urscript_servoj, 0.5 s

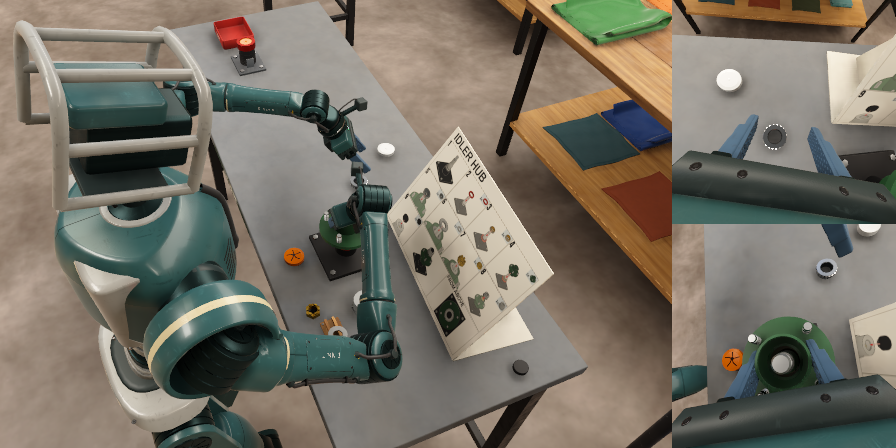R joints 49 9 -57 91 -121 79 -22, 452 97 114, 6 54 -84, 99 -10 0, 59. L joints 59 52 -67 90 -117 53 15, 597 261 103, 53 -23 -82, -39 -92 1, 68. Torso joints 471. Base. Camera -2 -623 1108, 33 55 -77, 87 -49 1
servoj([0.8609, 0.1619, -0.9990, 1.5842, -2.1033, 1.3730, -0.3769]) # right
rq_move(118) # right
servoj([1.0263, 0.9053, -1.1779, 1.5633, -2.0344, 0.9228, 0.2570]) # left
rq_move(97) # left
set_torso([0.471])
set_base([0.000, 0.000, 0.0000])

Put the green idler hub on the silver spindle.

servoj([0.8593, 0.1673, -1.0016, 1.5884, -2.1005, 1.3728, -0.3761]) # right
rq_move(141) # right
servoj([1.0265, 0.9076, -1.1776, 1.5682, -2.0361, 0.9237, 0.2600]) # left
